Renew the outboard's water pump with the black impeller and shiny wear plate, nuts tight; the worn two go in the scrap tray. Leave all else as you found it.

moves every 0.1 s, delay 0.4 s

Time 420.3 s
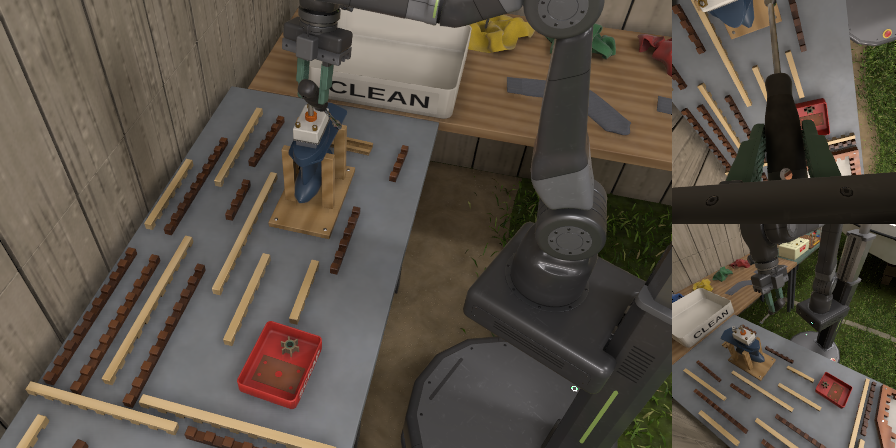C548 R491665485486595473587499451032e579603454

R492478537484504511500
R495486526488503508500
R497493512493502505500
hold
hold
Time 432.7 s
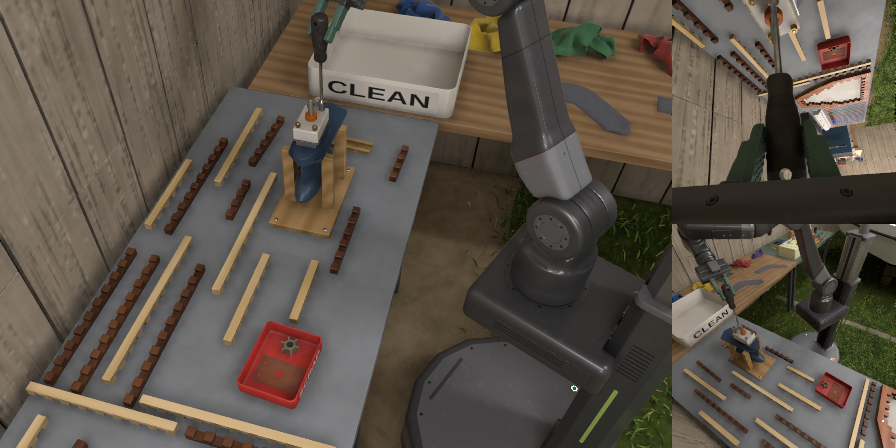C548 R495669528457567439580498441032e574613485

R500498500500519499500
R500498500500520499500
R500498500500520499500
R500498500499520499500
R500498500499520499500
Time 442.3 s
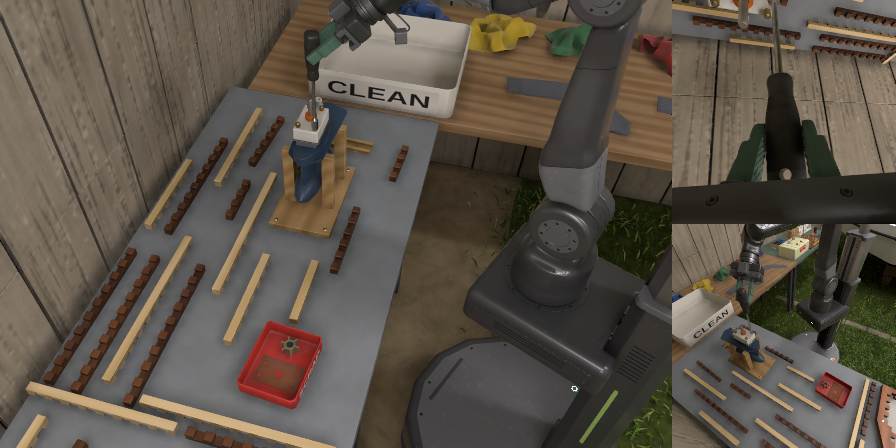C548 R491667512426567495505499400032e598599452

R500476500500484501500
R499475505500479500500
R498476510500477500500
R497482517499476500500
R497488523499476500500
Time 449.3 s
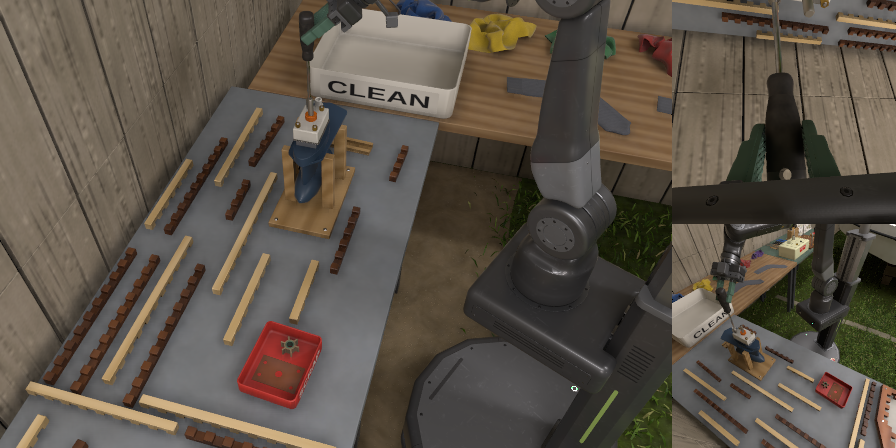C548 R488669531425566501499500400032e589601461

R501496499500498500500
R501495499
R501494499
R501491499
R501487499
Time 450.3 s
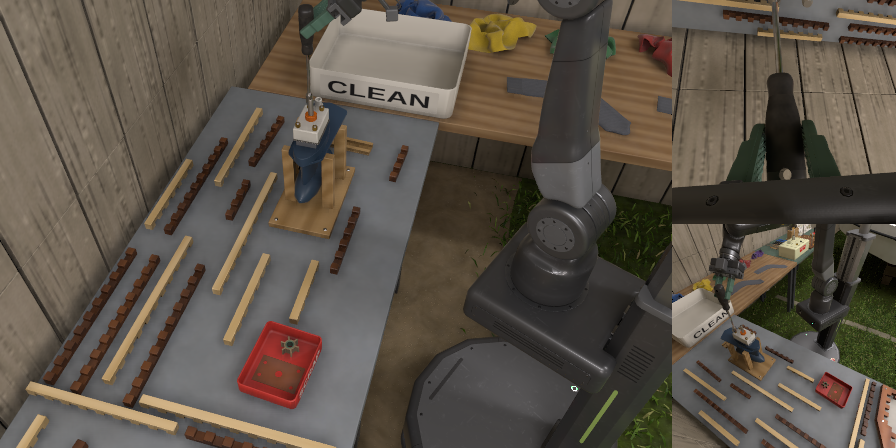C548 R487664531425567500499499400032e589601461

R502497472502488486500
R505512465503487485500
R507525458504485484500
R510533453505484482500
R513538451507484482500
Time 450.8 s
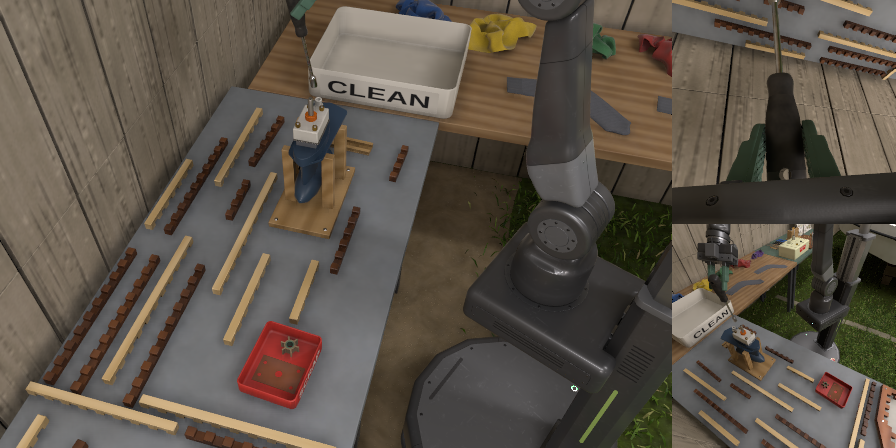C548 R483653526440580491515499401032e583603463

R514540451508485483500
R514539454508486484500
R513539459508487486500
R514542462508488487500
R516543463508488488500
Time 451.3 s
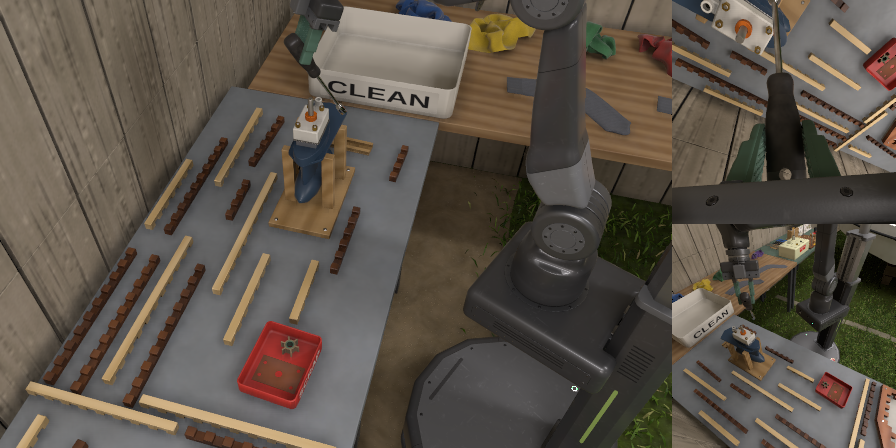C548 R488667503472595487542500409032e580603457

R518545463509488489500
R519546464510488489500
R519548466510488489500
R519551468511488490500
R518553472511488491500
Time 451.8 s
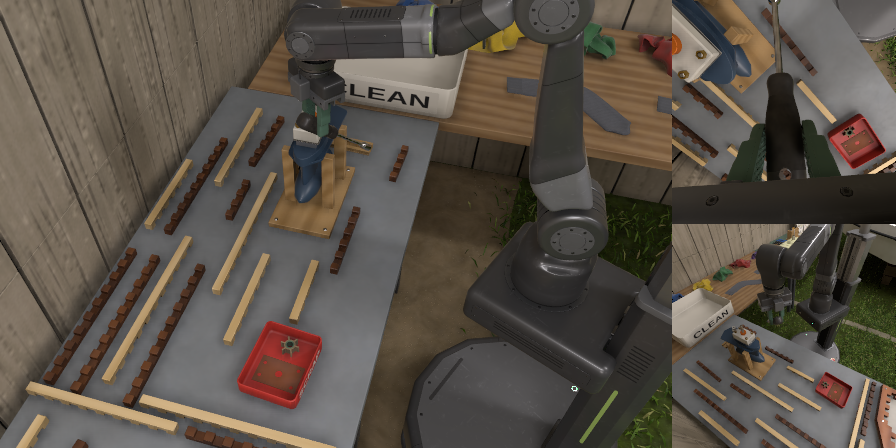C548 R496693478503600502565500424032e576603447

R517553476511488491500
R516554480512488492500
R515555483512488493500
R516555486512489493500
R516555489512489494500
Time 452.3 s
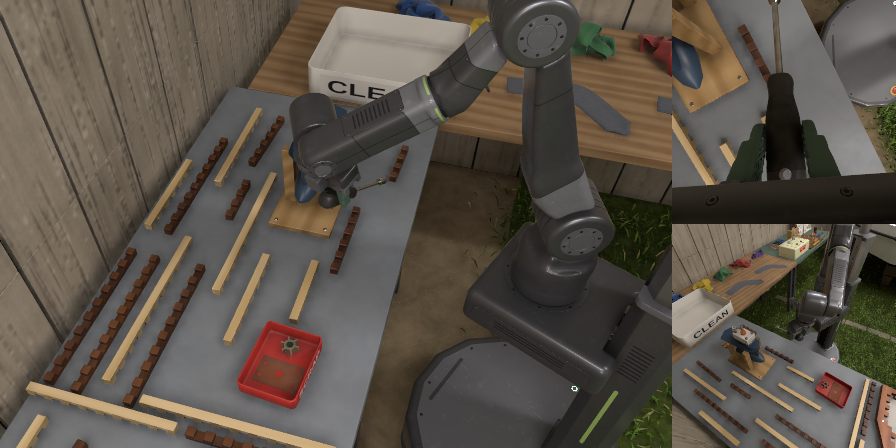C548 R505719462517596523580500440032e567606439

R516554491512489495500
R516550493511490495500
R510539496507494497500
R504527499
R501519500
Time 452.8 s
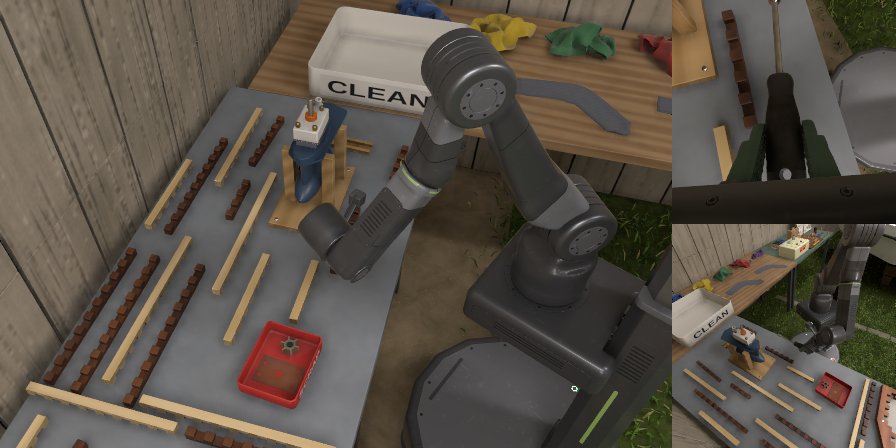C548 R515753452522583552592500461032e541626419

R501513500
R501508500
R501504501500500500519
hold
hold
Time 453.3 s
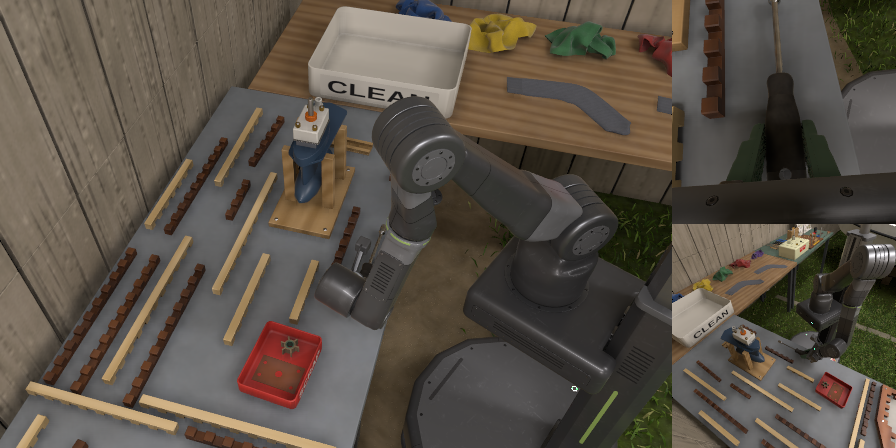C548 R518771451520577560595500468032e531639412

hold
hold
hold
hold
hold
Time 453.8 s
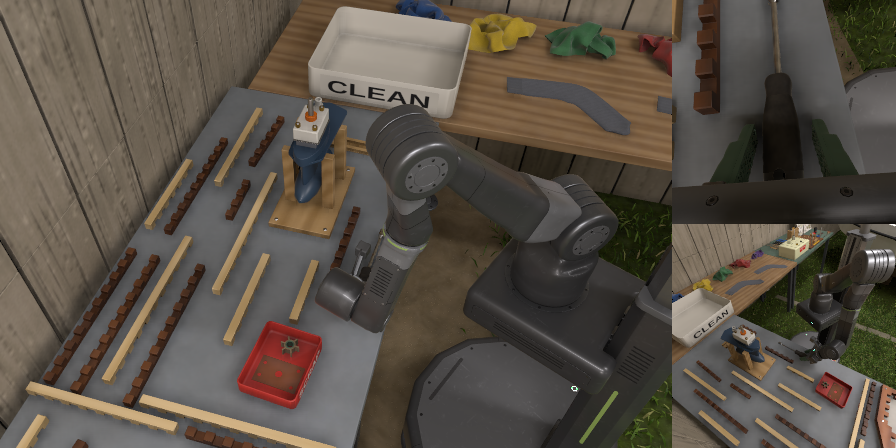C548 R518773451520577560595500468051e530640411

R501500501
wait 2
R500499501
hold
R501498501
R501494500
R501488500
R501478500
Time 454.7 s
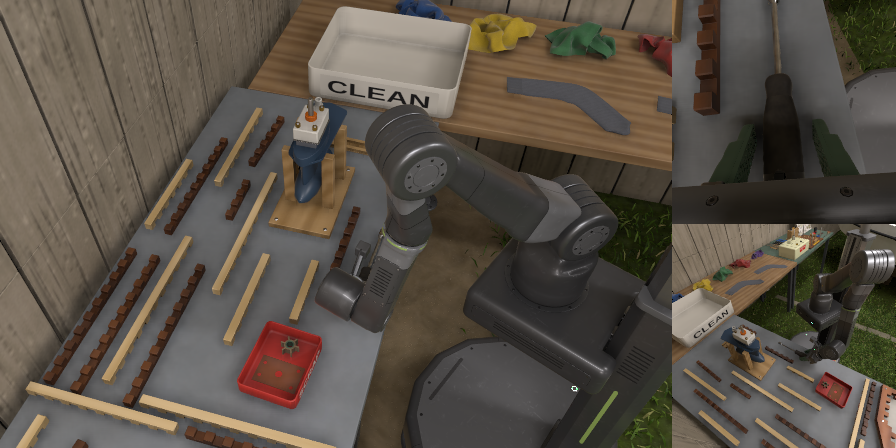C548 R518773451520577560595500468051e530640412

R501470500
R501464501
R501460501
R501459500
R501461500
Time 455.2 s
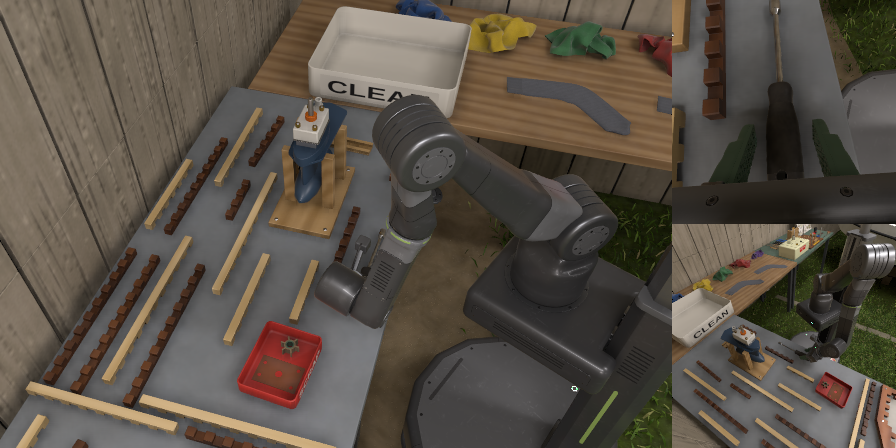C548 R518766451520577560595500468051e536632414

R500466500
R500471500
R501477501
R501484501
R501492501
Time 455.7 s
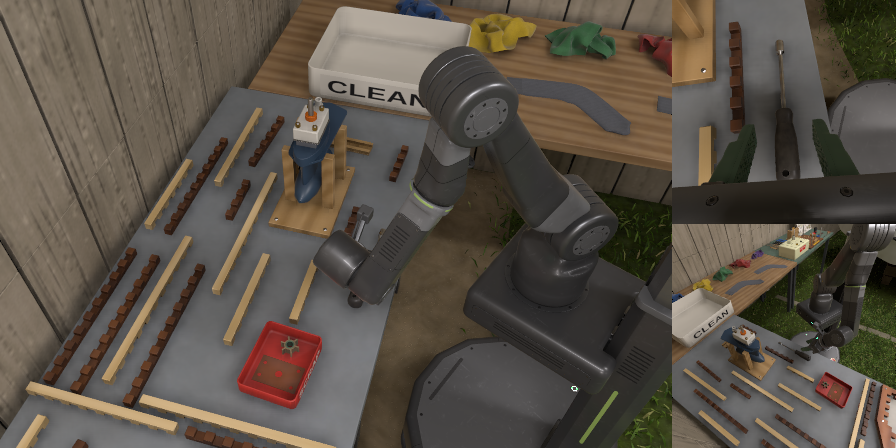C548 R518745451520577560595500468051e551618419

hold
hold
hold
hold
hold
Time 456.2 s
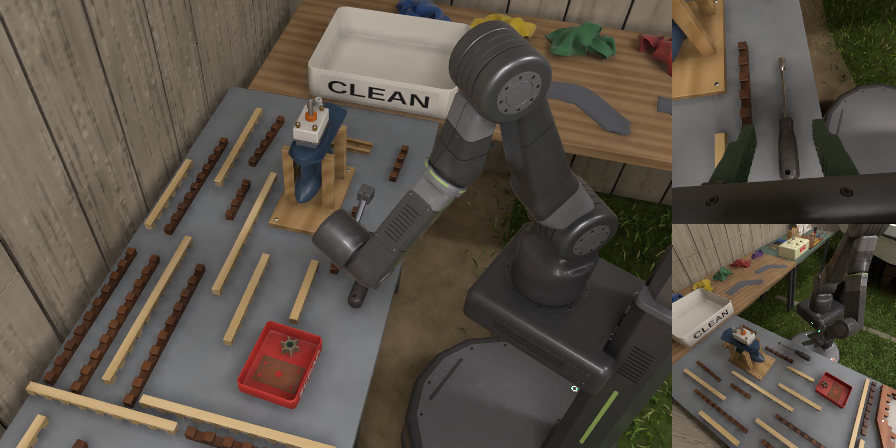C548 R518736451520577560595500468051e556614421

hold
hold
hold
hold
hold
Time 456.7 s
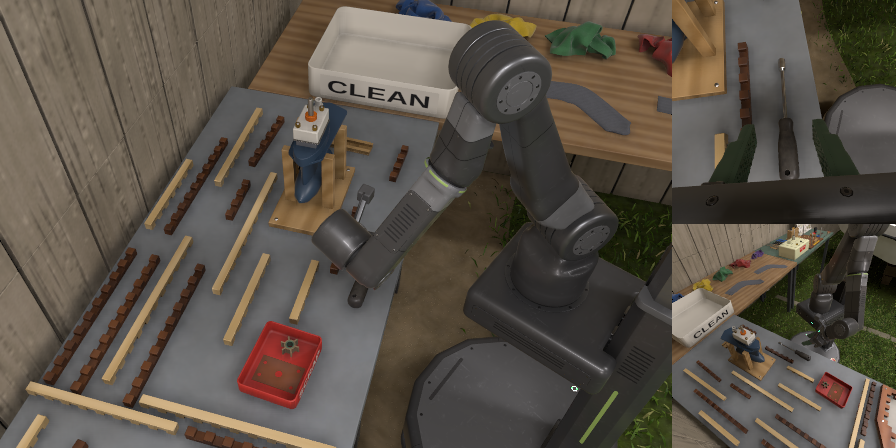C548 R518736451520577560595500468051e556614421

hold
hold
hold
hold
hold
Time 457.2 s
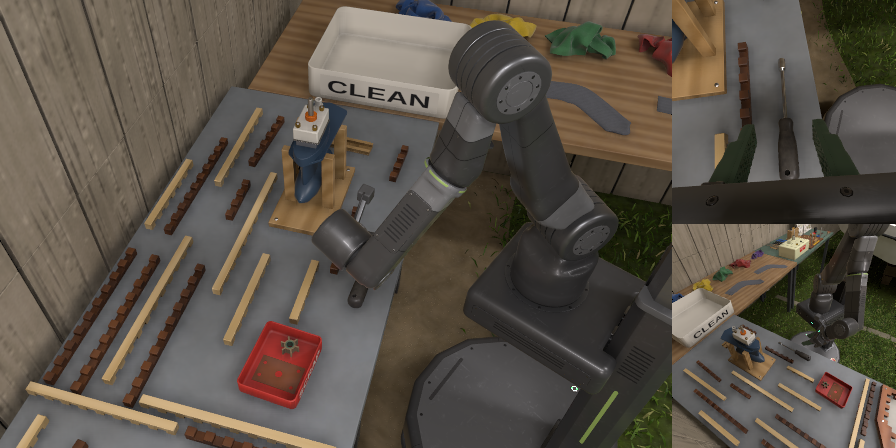C548 R518736451520577560595500468051e556614421

done
